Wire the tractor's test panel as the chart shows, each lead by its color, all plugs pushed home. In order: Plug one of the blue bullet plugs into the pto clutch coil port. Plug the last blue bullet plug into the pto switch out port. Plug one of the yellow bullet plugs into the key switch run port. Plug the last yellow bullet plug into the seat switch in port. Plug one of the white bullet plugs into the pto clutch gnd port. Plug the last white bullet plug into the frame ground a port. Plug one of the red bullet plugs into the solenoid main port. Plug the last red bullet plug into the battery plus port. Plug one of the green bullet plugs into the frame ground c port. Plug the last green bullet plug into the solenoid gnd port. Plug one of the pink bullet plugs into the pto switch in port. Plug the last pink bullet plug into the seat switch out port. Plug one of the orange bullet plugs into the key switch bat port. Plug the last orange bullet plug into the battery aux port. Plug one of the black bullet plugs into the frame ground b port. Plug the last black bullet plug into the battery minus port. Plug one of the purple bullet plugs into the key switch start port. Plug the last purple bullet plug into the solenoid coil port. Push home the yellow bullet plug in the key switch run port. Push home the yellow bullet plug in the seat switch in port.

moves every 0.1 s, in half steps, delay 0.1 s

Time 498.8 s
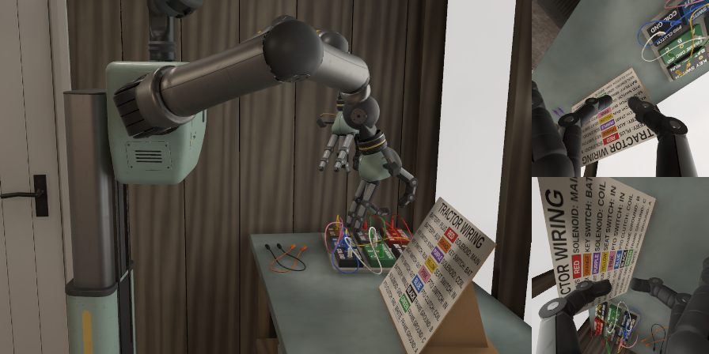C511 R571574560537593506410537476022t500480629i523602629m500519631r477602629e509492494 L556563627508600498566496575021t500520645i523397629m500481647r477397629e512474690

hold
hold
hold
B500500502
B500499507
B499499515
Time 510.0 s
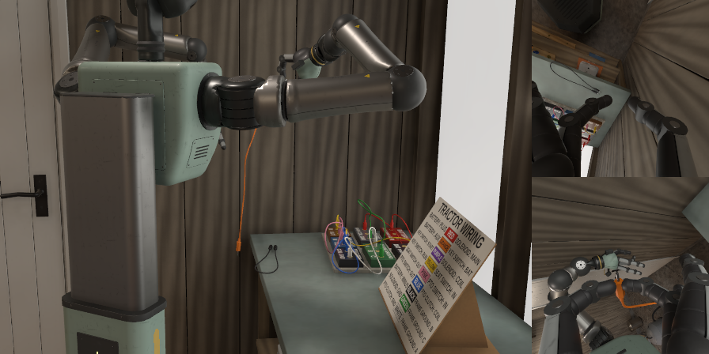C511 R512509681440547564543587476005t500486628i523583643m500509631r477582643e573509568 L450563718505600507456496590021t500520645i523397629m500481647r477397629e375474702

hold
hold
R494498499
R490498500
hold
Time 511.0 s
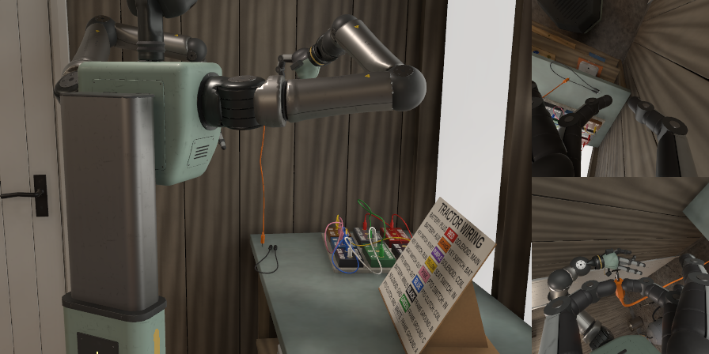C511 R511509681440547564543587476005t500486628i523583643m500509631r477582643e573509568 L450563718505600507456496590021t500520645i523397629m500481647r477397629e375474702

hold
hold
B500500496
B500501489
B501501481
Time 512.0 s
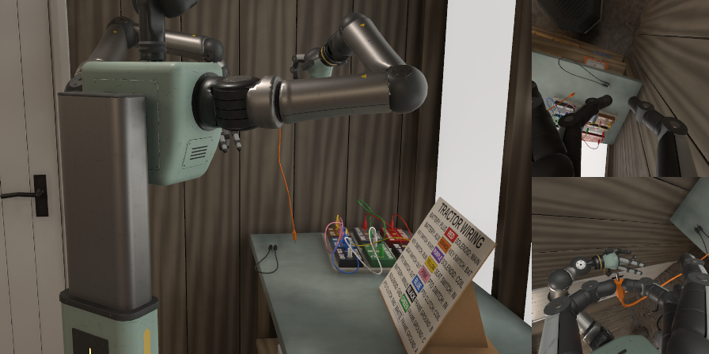C511 R526509666453547574538587469005t500486628i523583643m500509631r477582643e567509547 L473563713506600506473496596021t500520645i523397629m500481647r477397629e393474710

R496498498 B503503437
B503504432
B503505427
B503505423
B504504420
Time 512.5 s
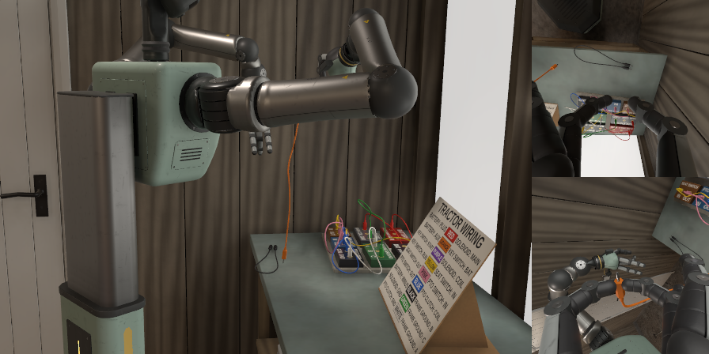C511 R541509642472547583529587460005t500486628i523583643m500509631r477582643e551509514 L501563701507600504496496600021t500520645i523397629m500481647r477397629e425474717

B504504418
B504505417
B503505419
B504505418
B504505421
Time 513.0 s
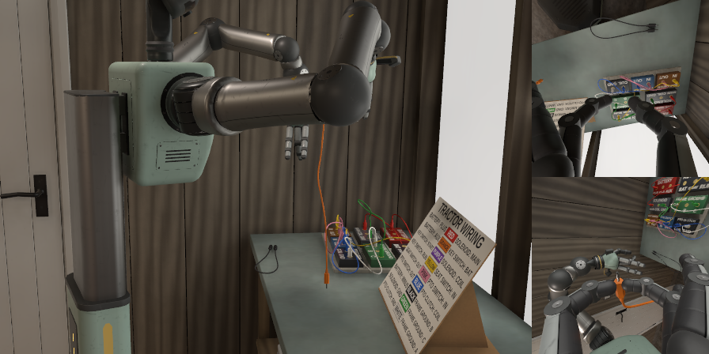C511 R551509607498547588516587453005t500486628i523583643m500509631r477582643e522509482 L531563675508600502527496596021t500520645i523397629m500481647r477397629e464474714

B504505422
B503504427
B503504430
B503503435
B503503441
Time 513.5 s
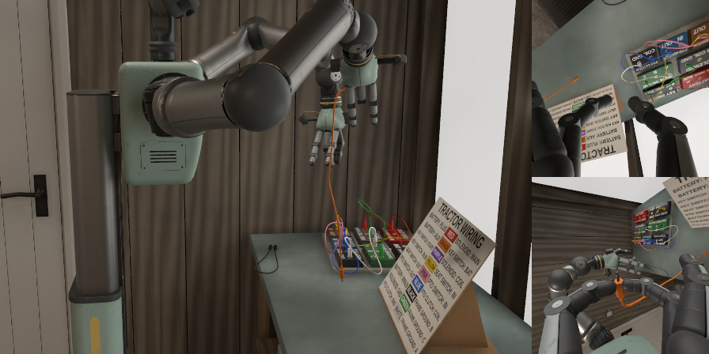C511 R551509575522547585503587451005t500486628i523583643m500509631r477582643e489509463 L550563646508600499552496585021t500520645i523397629m500481647r477397629e496474702

B502503448
B502503455
B501502463
B501502470
B501502478
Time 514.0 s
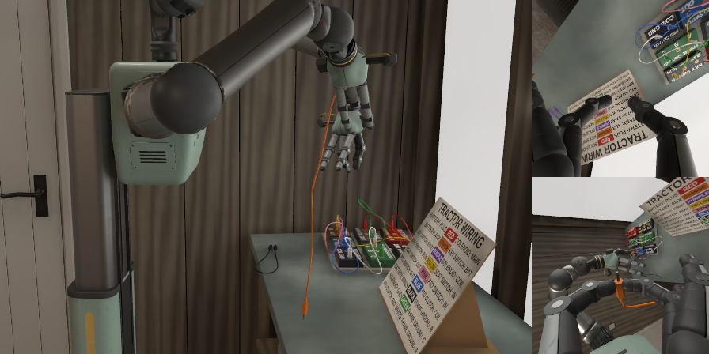C511 R547509557536547580495587451005t500486628i523583643m500509631r477582643e467509456 L557563627508600498565496576021t500520645i523397629m500481647r477397629e513474690

B501501487
hold
hold
hold
hold
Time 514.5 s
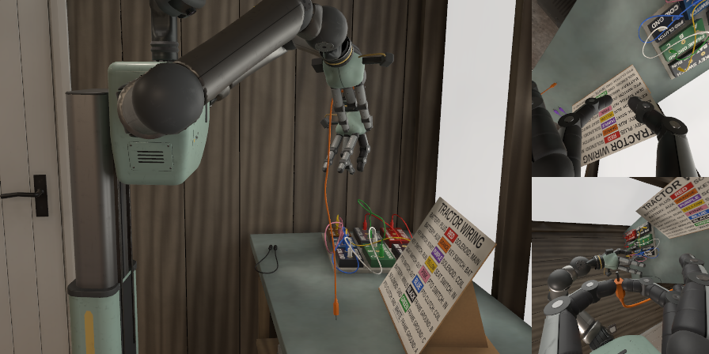C511 R546509554538547580494587451005t500486628i523583643m500509631r477582643e464509455 L558563624508600498567496574021t500520645i523397629m500481647r477397629e515474689

hold
hold
hold
hold
hold
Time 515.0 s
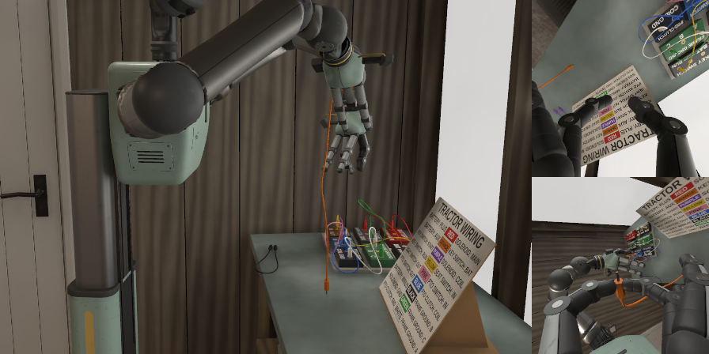C511 R546509554538547580494587451005t500486628i523583643m500509631r477582643e464509455 L558563624508600498567496574021t500520645i523397629m500481647r477397629e515474689

hold
hold
hold
hold
hold
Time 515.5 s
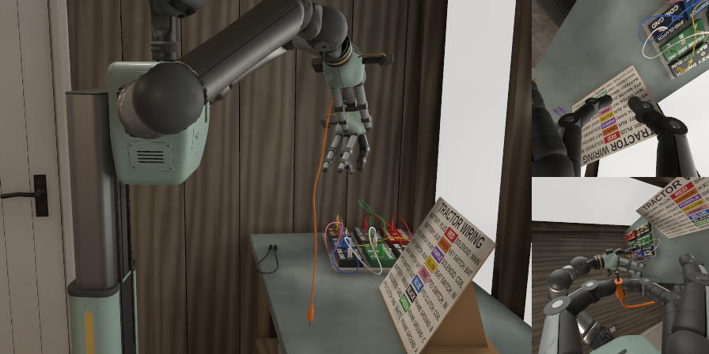C511 R546509554538547580494587451005t500486628i523583643m500509631r477582643e464509455 L558563624508600498567496574021t500520645i523397629m500481647r477397629e515474689

hold
Rm500495497
hold
hold
hold
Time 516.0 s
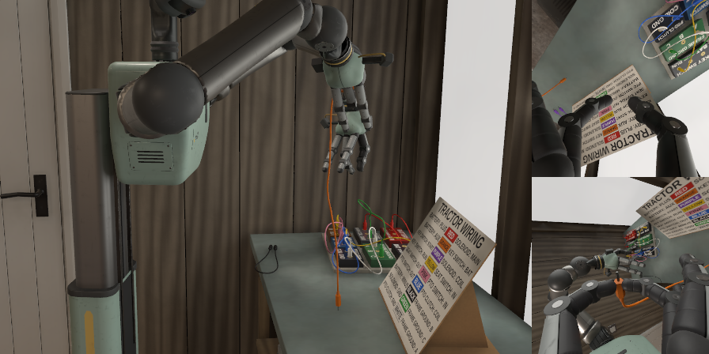C511 R546509554538547580494587451005t500486628i523583643m500509631r477582643e464509455 L558563624508600498567496574021t500520645i523397629m500481647r477397629e515474689

hold
hold
hold
hold
hold
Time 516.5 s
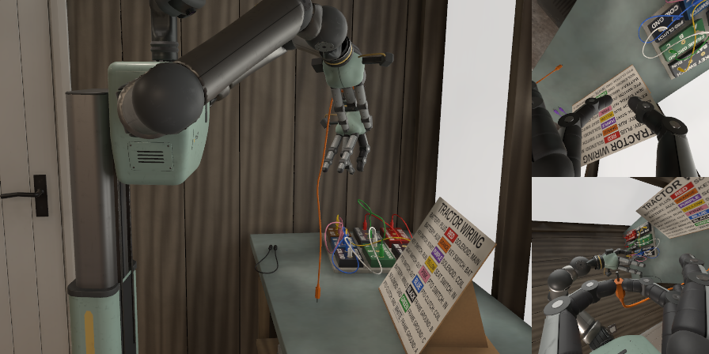C511 R546509554538547580494587451005t500486628i523583643m500509631r477582643e464509455 L558563624508600498567496574021t500520645i523397629m500481647r477397629e515474689

hold
hold
hold
hold
hold
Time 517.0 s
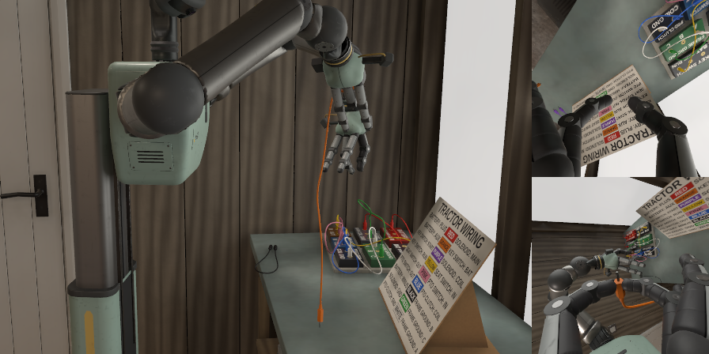C511 R546509554538547580494587451005t500486628i523583643m500509631r477582643e464509455 L558563624508600498567496574021t500520645i523397629m500481647r477397629e515474689

hold
hold
hold
hold
hold
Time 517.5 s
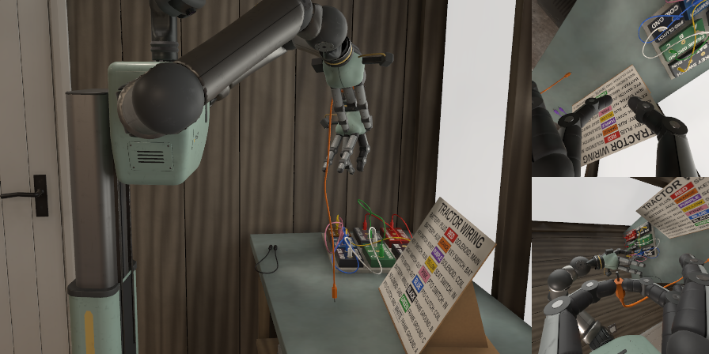C511 R546509554538547580494587451005t500486628i523583643m500509631r477582643e464509455 L558563624508600498567496574021t500520645i523397629m500481647r477397629e515474689

hold
hold
hold
hold
hold
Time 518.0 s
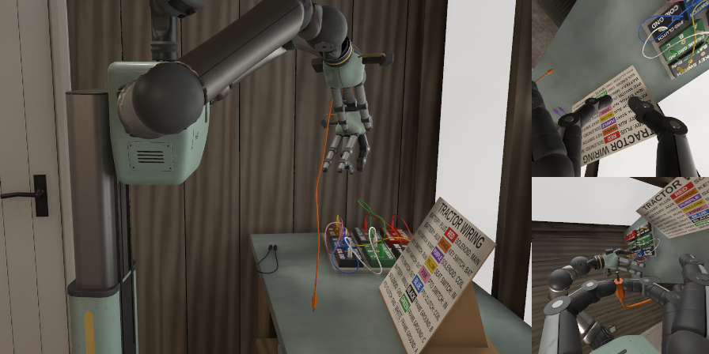C511 R546509554538547580494587451005t500486628i523583643m500509631r477582643e464509455 L558563624508600498567496574021t500520645i523397629m500481647r477397629e515474689

hold
hold
hold
hold
R499498520502498499500
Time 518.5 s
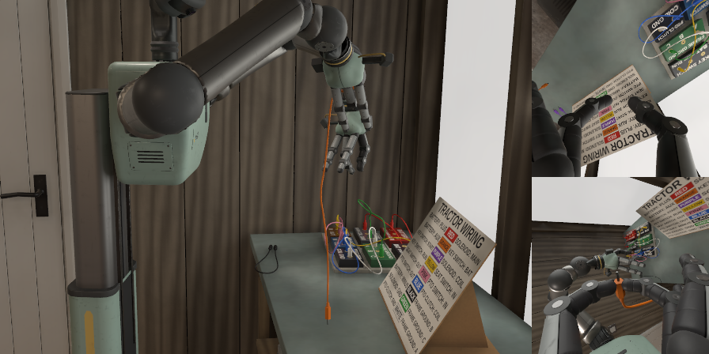C511 R546509554538547580494587451005t500486628i523583643m500509631r477582643e464509455 L558563624508600498567496574021t500520645i523397629m500481647r477397629e515474689

R503498542502494496500
R506500561502490496500
R509502572502490496500
R508512575502490499500
R506520569500492503500
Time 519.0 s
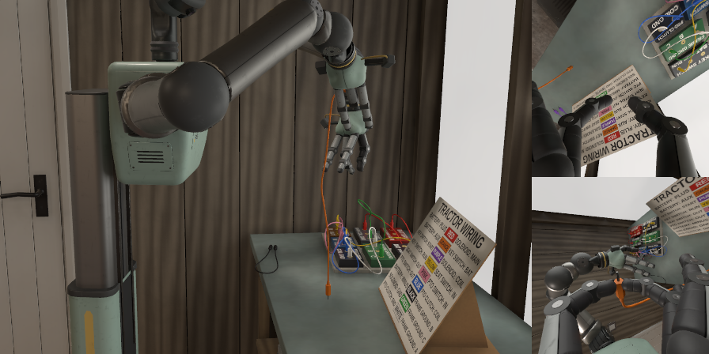C511 R548510570532545583500588452005t500486628i523583643m500509631r477582643e476509460 L558563624508600498567496574021t500520645i523397629m500481647r477397629e515474689

R502526545498496504500
R498526521498498504500
R495522506
R496518501
R497516500
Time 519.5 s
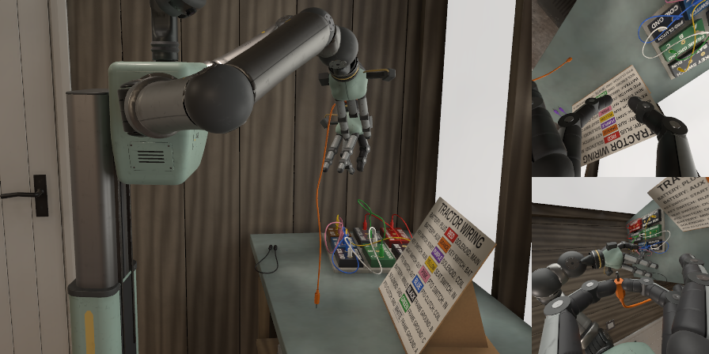C511 R549517576529547583498587451005t500486628i523583643m500509631r477582643e481510462 L558563624508600498567496574021t500520645i523397629m500481647r477397629e515474689

R498514501
R498512504
R498512504 L498500504500502500500
R497514502 L500500510496516498500
R495518503 L501498519492532499500
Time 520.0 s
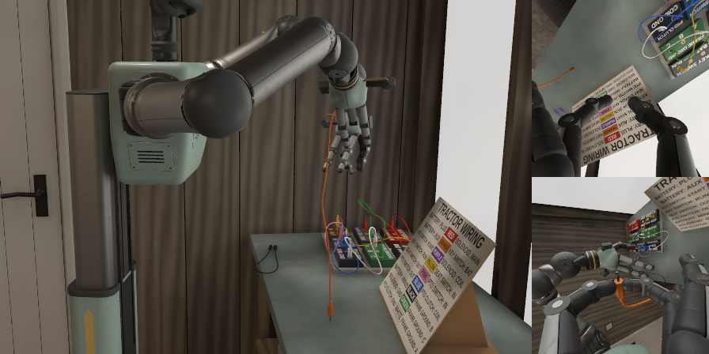C511 R549522575529547583498587452005t500486628i523583643m500509631r477582643e480512461 L558563625509600495573497568021t500520645i523397629m500481647r477397629e514474690

R496524522500500503500 L504498527486548498500
R499534544499502506500e531502517 L505500531484560494500
R503546564499506516500 L505502531483566490500
R503556574499510527500t500503499i500499500m500494496r500499500 L505500528481568487500e470522558
R503558574498512536500 L506500525481568484500e470522555
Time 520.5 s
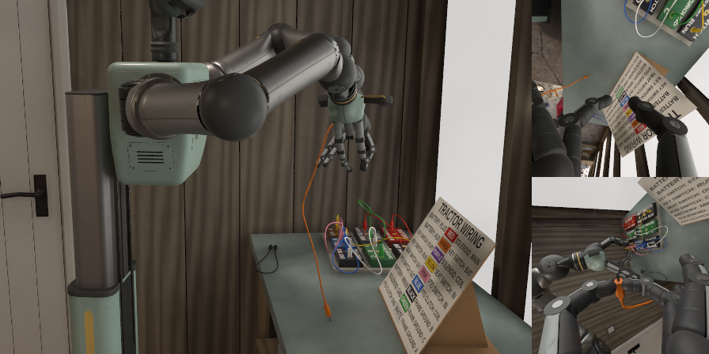C511 R550534590525552582482586451005t500486628i523582643m500509631r477582643e490513467 L560564632508596475598497518021t500520645i523397629m500481647r477397629e507479706

R503558571497514538500 L504500524482566481500e471524552
R504556565496518539500 L500500522482564478500e472526547
R505556563494520541500 L499500520480564475500e471528542
R508556558494520541500 L502500520481564472500
R512556555493520539500 L502500520481562469500
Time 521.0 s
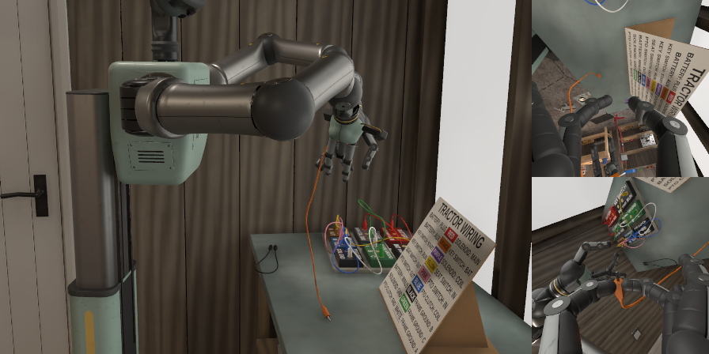C511 R552550607517563576444569454005t500486629i523582643m500509631r477581643e508515483 L561564637507588454588473461021t500520645i523397629m500481647r477397629e499486719

R513560554493522539500i500499501r500499501 L502502520482560467500
R515560553493524539500 L504502519480560465500
R518562551492524537500 L502502520481558462500e481540528
R522564548491522536500 L500502522481554459500
R522568548490522531500 L500504522480552458500
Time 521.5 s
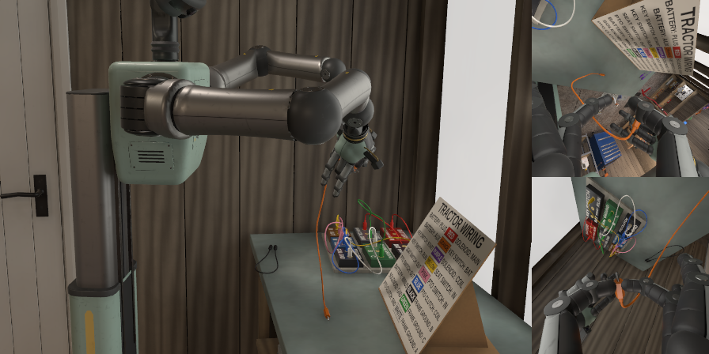C511 R558568621507573568415540465005t500486629i523581644m500509631r477580644e520519503 L562564643506576435543439433021t500520645i523397629m500481647r477397629e491496728

R520568550492520527500 L497508519482550457500e482540523
R517554539494516519500 L489516508481548455500
R510536525495510511500 L479522495482542457500
R502514510 L472524481489526474500
R499502498500502500500 L471522472
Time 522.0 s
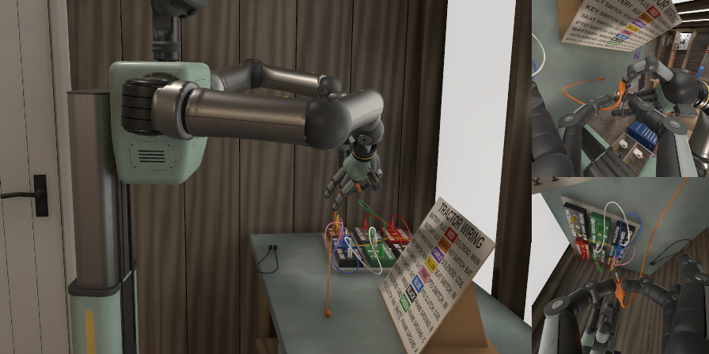C511 R562579630504577564408527473005t500486629i523581644m500509631r477580644e525524517 L558570643504564423496423436021t500520645i523397629m500481647r477397629e486505733

L481512479
R498498497 L492502491
hold
hold
Rt500504498m500495498
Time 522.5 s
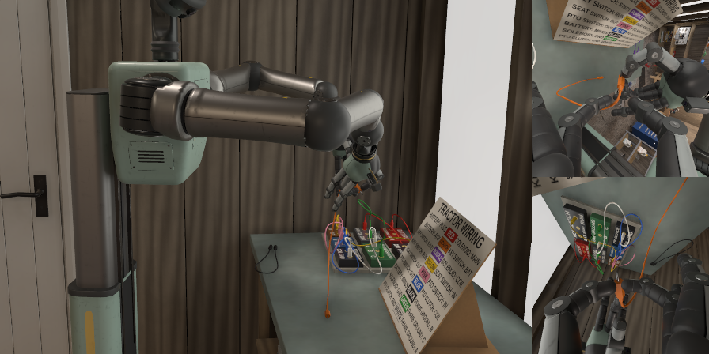C511 R562579630504577564408527473005t500486629i523581644m500509631r477580644e525524517 L557571641504564423497423436021t500520645i523397629m500481647r477397629e486506733

hold
R497496495 L497498495502500499500
R499496491
R499496491t500503498i500501499m500495497r500501499 L497498495
Ri500502499r500502499
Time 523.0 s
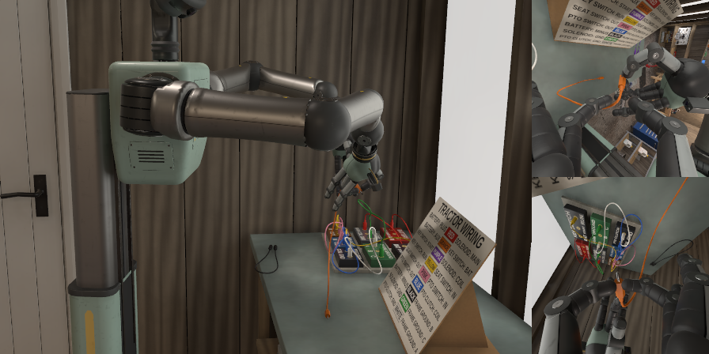C511 R562578629504577564408527473005t500486629i523581644m500509631r477580644e525524516 L557571641504564423496423436021t500520645i523397629m500481647r477397629e486506733

Ri500503498m500496498r500503498
Ri500503498r500504498
Ri500503498
L500502493498502497500
Ri500502499r500502499 L501508484497502492500
Ri500502499r500502499 L506516477498504490500
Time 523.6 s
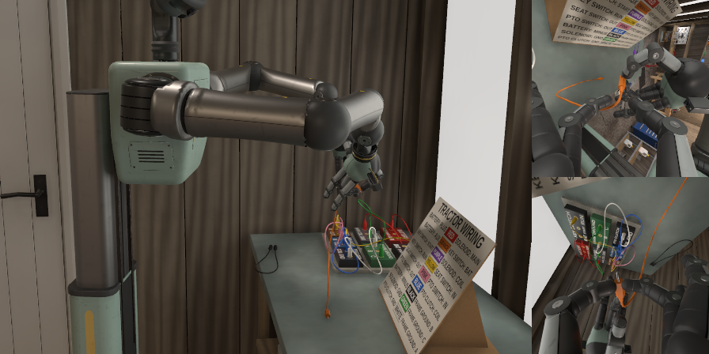C511 R562578629504577564408527473005t500486629i523585641m500509631r477585641e525524516 L557572639505563422493423437021t500520645i523397629m500481647r477397629e487506733

L507522471496506488500
Rt500502498 L506518474496504491500
L505512479
L502504489
L499500496
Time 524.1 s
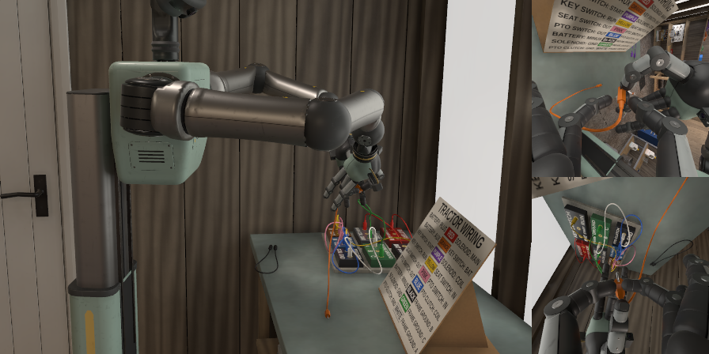C511 R562578629504577564408527473005t500486628i523586641m500509631r477586641e525524516 L559576634506561421487422439021t500520645i523397629m500481647r477397629e491508731

Rt500503499
Ri500499501r500499501 L496498498
Lm500501500
Rt500503498i500498501r500498501 Lt500496500m500505500
L496498498
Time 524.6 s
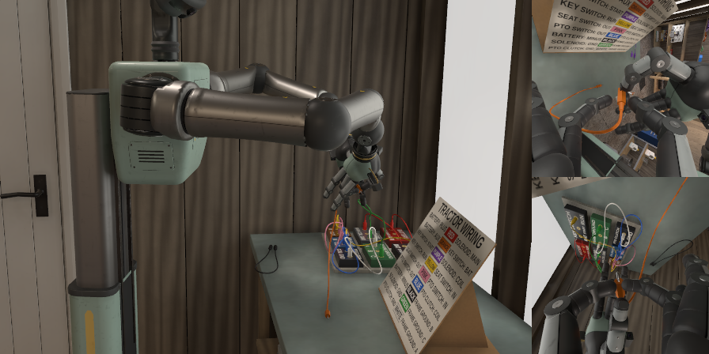C511 R562578629504577564408527473005t500486629i523585641m500509631r477585642e525524516 L559576634506561421487422439019t500519645i523397629m500482647r477397629e491508731

Lt500495500m500505500
Ri500501500r500501499 Lt500495500m500505500
Lt500496500m500505500
Ri500502499r500502499 Lt500501500m500505500
Rt500502499r500502499 Lt500497499m500505498
